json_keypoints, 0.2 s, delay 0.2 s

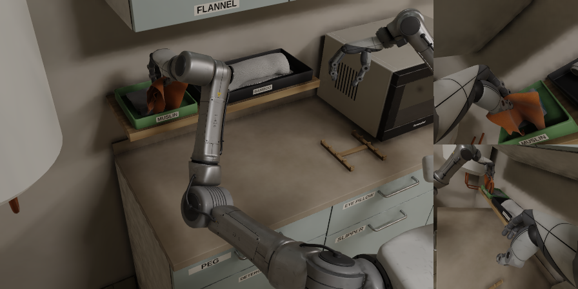R 748 -105 333, -10 27 -96, 56 81 17, 46, tips 13 20 134, 25 81 135, 6 82 135, -11 82 132. L 808 441 374, 47 19 -86, -80 -32 -51, 0, tips 16 -37 136, 26 -53 135, 8 -54 137, -11 -53 132. Base. Camera -330 543 996, 78 -18 -61, -23 -97 -1
{"right": {"points": [760.4, -137.9, 448.1, 730.2, -131.8, 327.6, 766.7, -78.6, 339.0], "thumb": [13.5, 19.8, 134.4], "index": [25.0, 81.5, 135.3], "middle": [6.3, 81.6, 135.3], "ring": [-11.2, 82.3, 131.7]}, "left": {"points": [751.4, 418.0, 477.6, 799.6, 437.4, 368.9, 815.8, 443.9, 379.2], "thumb": [16.2, -37.3, 135.7], "index": [26.4, -53.2, 135.4], "middle": [7.6, -54.2, 136.9], "ring": [-10.9, -52.7, 132.0]}, "base": [0.0, 0.0, 0.000]}

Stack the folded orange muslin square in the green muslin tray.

{"right": {"points": [760.5, -137.8, 448.1, 730.3, -131.6, 327.6, 766.8, -78.3, 339.1], "thumb": [13.3, 20.0, 134.4], "middle": [6.3, 81.5, 135.3], "ring": [-11.2, 82.1, 131.7]}, "left": {"points": [768.3, 427.2, 462.6, 816.6, 446.3, 354.0, 832.7, 452.6, 364.0], "thumb": [19.3, -61.0, 127.6], "index": [22.1, -42.4, 131.1], "middle": [6.2, -45.7, 132.7], "ring": [-10.9, -52.4, 131.5]}, "base": [-0.2, 0.0, 0.000]}
